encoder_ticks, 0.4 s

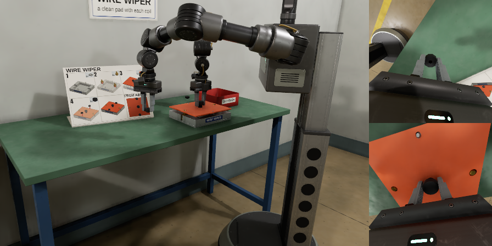R joints 100 16 -113 119 -68 -1 53, 428 -123 84, 0 0 -100, -68 -73 0, 35. L joints 105 18 -121 75 -68 21 42, 620 221 137, 0 0 -100, 97 -26 0, 27. Torso joints 783. Base. Camera 290 1439 481, 13 -94 -31, -99 -15 2
3184,2232,760,3398,1277,2032,2654,35,3244,2254,668,2898,1274,2284,2524,27,783,0,0,2048

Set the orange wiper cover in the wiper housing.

3162,2228,751,3387,1282,2010,2647,0,3244,2255,668,2901,1274,2283,2525,0,783,0,0,2048
